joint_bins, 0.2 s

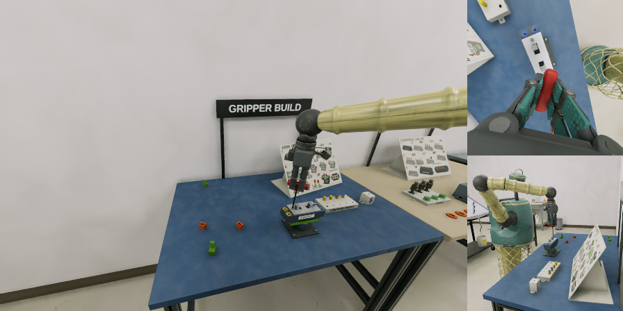R joints 153 44 37 113 -52 -75 -20, 636 -260 231, 1 2 -100, -89 46 0, 19. Torso joints 524. Base. Camera 143 -4 559, 92 -3 -39, -3 -100 0

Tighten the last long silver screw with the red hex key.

138 119 112 129 138 139 202 0 129 128 128 128
